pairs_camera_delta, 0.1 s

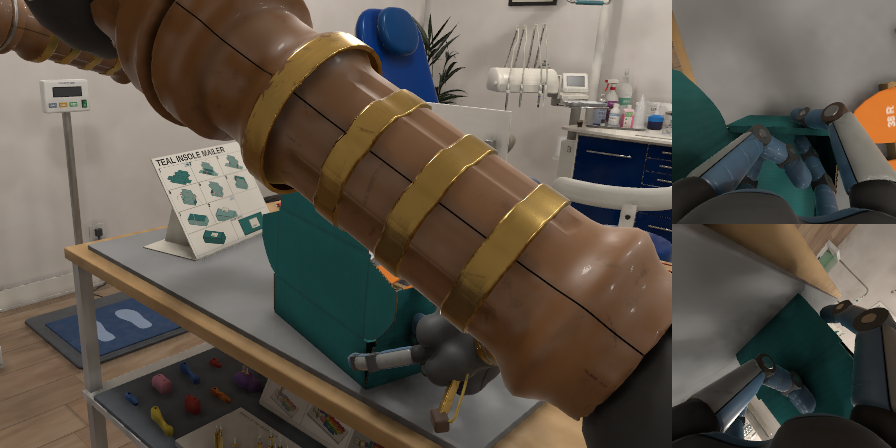R 97 179 897, -51 21 84, -23 -97 10, 87, tips 0 33 115, 78 0 179, 0 140 161, -73 1 179. L -46 109 1116, -26 82 51, 26 -44 86, 41, tips 0 26 179, -26 0 113, -1 -34 181, -38 -1 182. Base. Camera 1308, 3 -96 -29

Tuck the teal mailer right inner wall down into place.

R: position x=+0 y=+0 z=+0 rotation rx=-0.1 ry=+0.0 rz=-0.1 thumb thumb_x=+0 thumb_y=-1 thumb_z=+0 index index_x=-3 index_y=-1 index_z=+0 middle middle_x=+0 middle_y=+0 middle_z=+0 ring ring_x=+5 ring_y=+0 ring_z=+0 | L: position x=-1 y=+2 z=+1 rotation rx=+0.4 ry=+0.0 rz=+0.4 grip=-15 thumb thumb_x=+0 thumb_y=+2 thumb_z=+0 index index_x=+0 index_y=+0 index_z=+1 middle middle_x=+1 middle_y=+6 middle_z=+0 ring ring_x=+6 ring_y=+1 ring_z=+0 | base forward=+0 left=+0 turn_left=+0.0
